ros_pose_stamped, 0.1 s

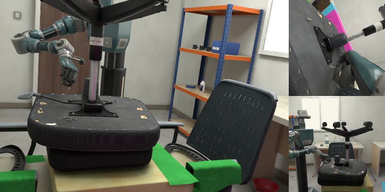R 463 68 870, 43 1 -90, 37 91 18, 0, tips 17 36 106, 19 56 108, 7 44 67, -10 42 59, -22 41 53. Camera 1526 888 1144, -91 -37 -21, -40 91 11
pose: {position: {x: 0.4628, y: 0.0684, z: 0.8701}, orientation: {x: 0.204, y: 0.954, z: 0.051, w: 0.213}}
gripper: {position: 0.0000}
thumb: {thumb_x: 0.0174, thumb_y: 0.0360, thumb_z: 0.1059}
index: {index_x: 0.0186, index_y: 0.0556, index_z: 0.1078}
middle: {middle_x: 0.0068, middle_y: 0.0440, middle_z: 0.0665}
ring: {ring_x: -0.0104, ring_y: 0.0418, ring_z: 0.0586}
little: {little_x: -0.0217, little_y: 0.0409, little_z: 0.0534}

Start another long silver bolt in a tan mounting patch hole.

pose: {position: {x: 0.4884, y: 0.0682, z: 0.8678}, orientation: {x: 0.143, y: 0.951, z: 0.050, w: 0.271}}
gripper: {position: 0.0004}
thumb: {thumb_x: 0.0176, thumb_y: 0.0380, thumb_z: 0.1051}
index: {index_x: 0.0186, index_y: 0.0533, index_z: 0.1063}
ring: {ring_x: -0.0106, ring_y: 0.0420, ring_z: 0.0584}
little: {little_x: -0.0212, little_y: 0.0409, little_z: 0.0533}
